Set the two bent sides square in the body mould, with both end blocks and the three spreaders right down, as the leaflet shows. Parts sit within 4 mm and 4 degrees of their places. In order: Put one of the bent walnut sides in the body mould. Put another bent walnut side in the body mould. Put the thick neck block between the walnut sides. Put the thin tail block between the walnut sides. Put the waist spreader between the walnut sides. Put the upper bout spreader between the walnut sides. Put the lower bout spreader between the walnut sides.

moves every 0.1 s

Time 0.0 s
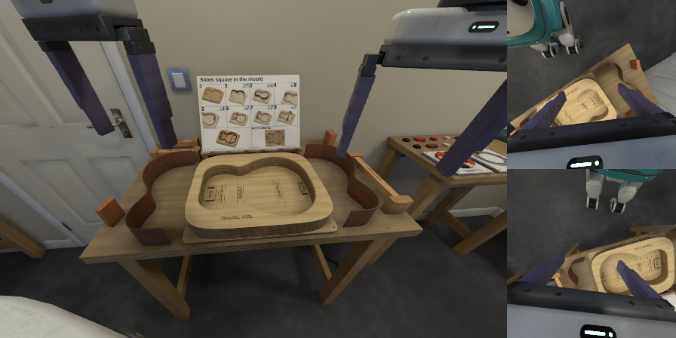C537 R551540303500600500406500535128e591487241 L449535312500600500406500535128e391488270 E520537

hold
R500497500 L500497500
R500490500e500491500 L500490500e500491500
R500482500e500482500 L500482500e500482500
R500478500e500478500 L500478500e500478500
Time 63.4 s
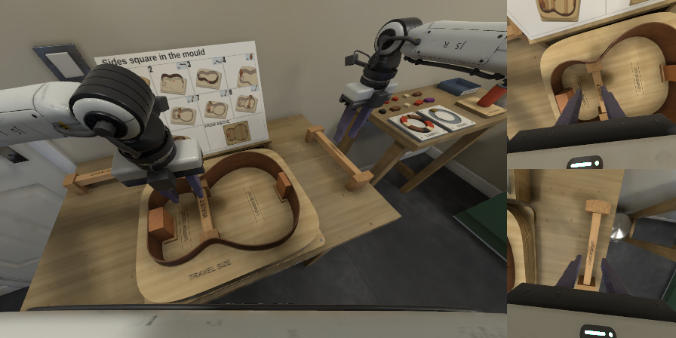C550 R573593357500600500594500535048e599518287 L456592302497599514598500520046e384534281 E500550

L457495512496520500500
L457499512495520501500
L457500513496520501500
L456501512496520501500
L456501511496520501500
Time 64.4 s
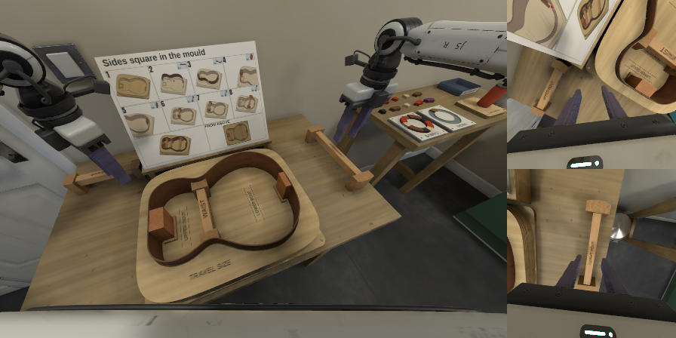C550 R573593357500600500594500535048e599518287 L407591316499600497584499446049e367536256 E500550

L455500513497521503500
L455500513497520504500
L455500513497520504500
L455501513498520504500
L456504513498520505500
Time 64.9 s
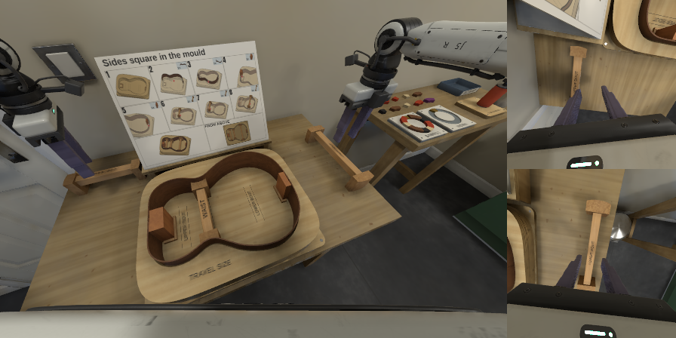C550 R573593357500600500594500535048e599518287 L382591323492599493557499418049e367536256 E500550

L458510513498520505500
L462517512499518504500
L475521508500512503500
L488520504500506502500
L496512503
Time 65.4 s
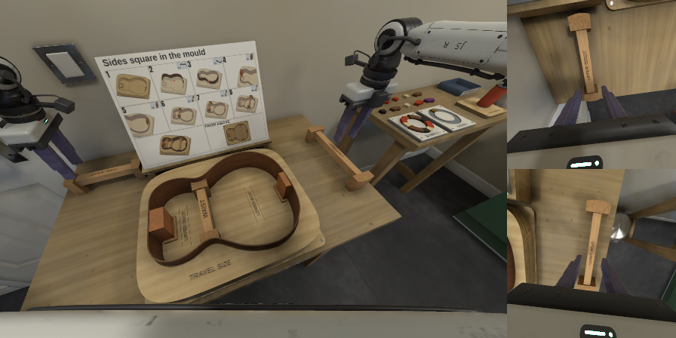C550 R573593357500600500594500535048e599518287 L366599328485599494534499406049e367538258 E500550

L499505501
L500501500501500501500
hold
hold
L501511501
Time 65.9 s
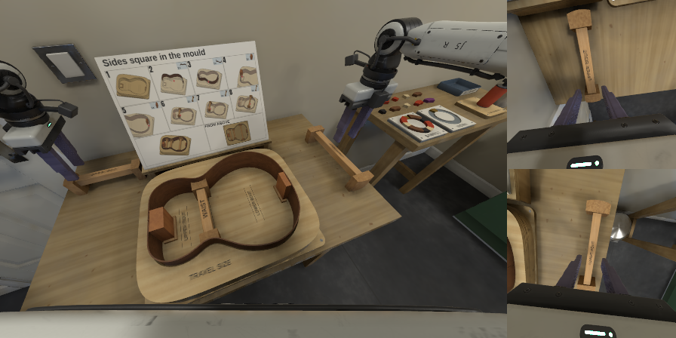C550 R573593357500600500594500535048e599518287 L365601328484598494534500406049e367538257 E500550

L501521501e500502501
L501522501
L500518501
L500517500
L500514500
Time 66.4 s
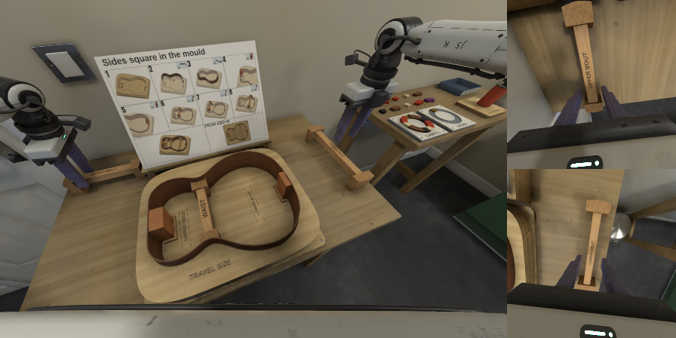C550 R573593357500600500594500535048e599518287 L365611329484598494534500406049e368540258 E500550

L500508500
hold
hold
L500500500500500500460
L500500500500500500460
L500500500499500500460
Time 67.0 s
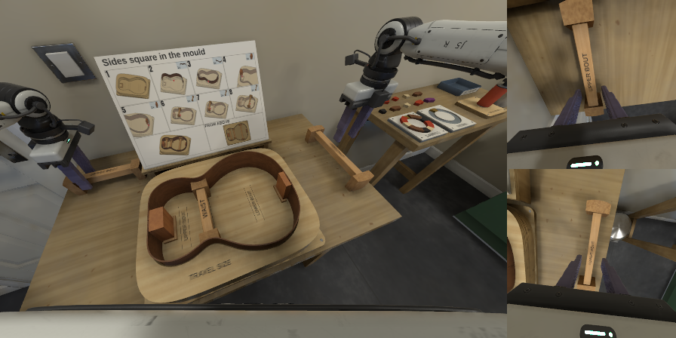C550 R573593357500600500594500535048e599518287 L365613329484598494534500406049e368540258 E500550

hold
L500500500500500500469
hold
hold
hold
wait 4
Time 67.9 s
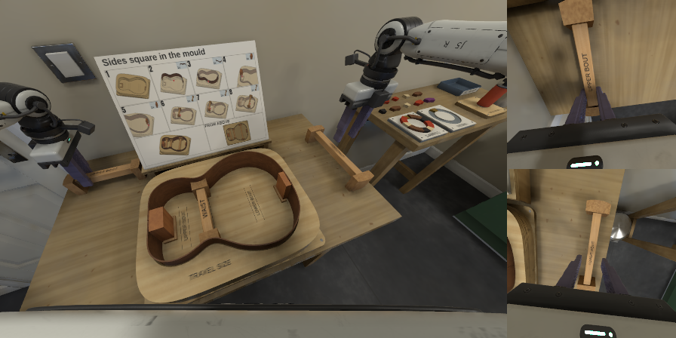C550 R573593357500600500594500535048e599518287 L365613329484598494534500406023e368541258 E500550

L500491500
L500479500
L501464500
L502452498500499500500
L504447492500496500500
